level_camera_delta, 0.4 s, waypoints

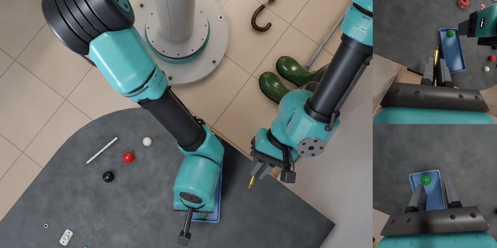R 15 878 -131, -2 90 -43, -100 0 6, 40. L 175 832 -30, -35 67 -65, -92 -13 37, 11. Camera 1759, 0 100 10, 100 0 0

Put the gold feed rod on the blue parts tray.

R371439569500500500500 L391543461501453487489
